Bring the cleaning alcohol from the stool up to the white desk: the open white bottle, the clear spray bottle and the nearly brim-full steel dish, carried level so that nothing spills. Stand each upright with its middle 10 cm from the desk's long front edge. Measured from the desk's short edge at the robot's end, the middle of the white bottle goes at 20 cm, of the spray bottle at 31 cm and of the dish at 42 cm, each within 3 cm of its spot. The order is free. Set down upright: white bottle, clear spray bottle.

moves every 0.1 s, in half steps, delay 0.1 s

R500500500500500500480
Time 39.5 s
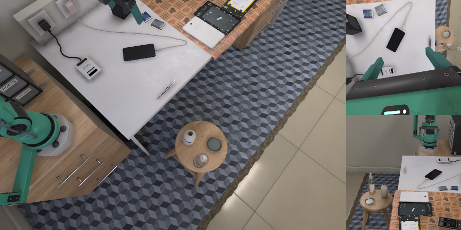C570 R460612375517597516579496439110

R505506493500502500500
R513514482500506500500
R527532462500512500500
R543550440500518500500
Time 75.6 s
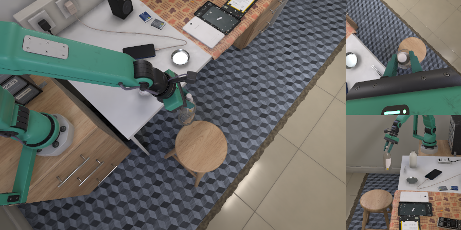C570 R510638317555583509528492404030

R442422625500472500500
R440430628500472500500
R437446635500470500500
R436466637500468500500
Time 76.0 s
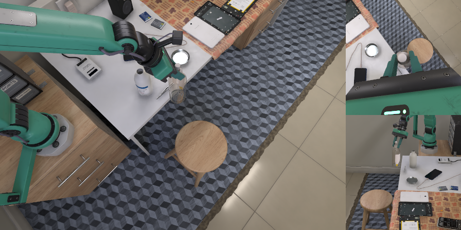C570 R500625336553583518542492410030

R435500636500468500500
R439532626500470500500
R452560601501478502500
R467574570501484502500
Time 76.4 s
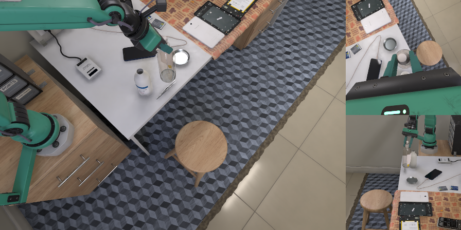C570 R490626357549583527557492418030

R481568540
R490554519500496500500
R495532507
hold
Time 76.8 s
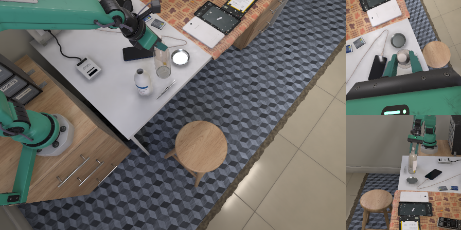C570 R487636364548583529561493421030

hold
hold
R500502500500500500532
hold
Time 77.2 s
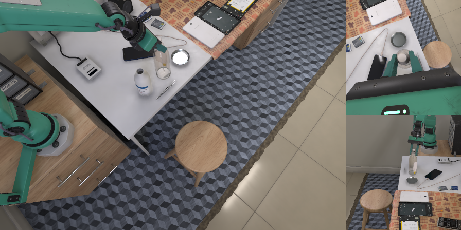C570 R487637364548583529561493421030

hold
hold
hold
hold
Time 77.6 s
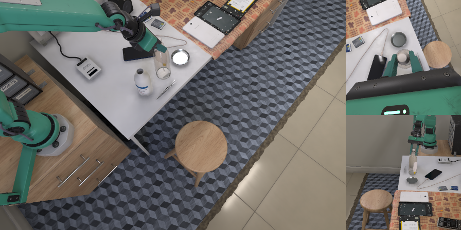C570 R487637364548583529561493421030

hold
R502500499
hold
hold
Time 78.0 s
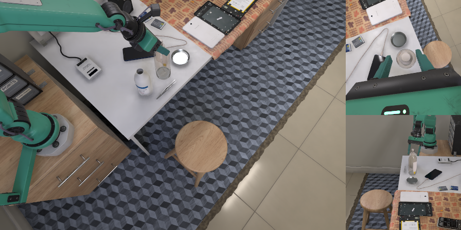C570 R487637364548583529561493421062

R499498498
R494486497
R487470493
R477440487
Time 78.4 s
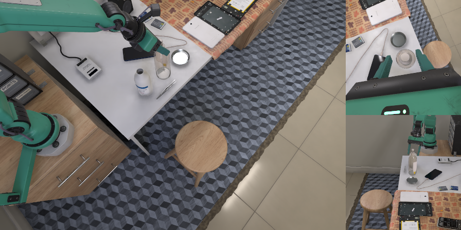C570 R487636363548583529561493421062

R467416481500500500540
R460396476500500500540
R456394474500500500540
R463410477500500500521
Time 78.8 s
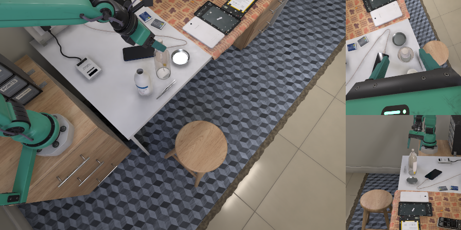C570 R481623360548583529561493421100

R472434481
R484462488
hold
hold
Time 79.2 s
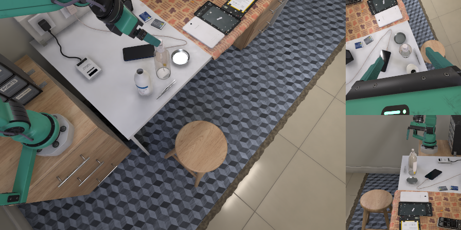C570 R477612358548583529561493421110

hold
hold
hold
hold
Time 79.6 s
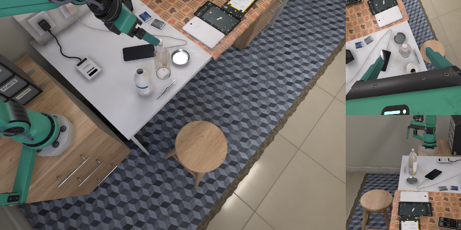C570 R477612357548583529561493421110

hold
hold
hold
hold
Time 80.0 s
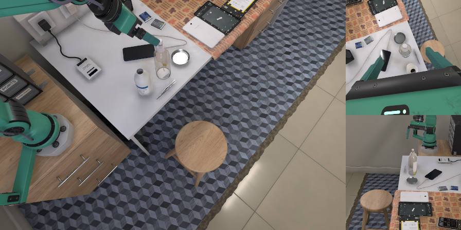C570 R477612357548583529561493421110

hold
hold
hold
hold
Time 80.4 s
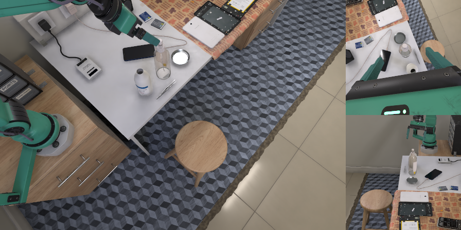C570 R477612357548583529561493421110

hold
hold
hold
hold
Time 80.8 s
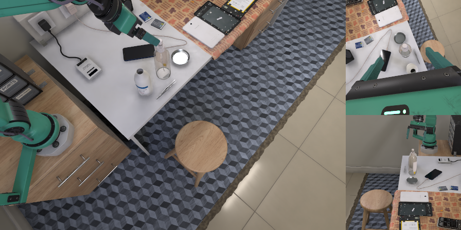C570 R477612357548583529561493421110

done
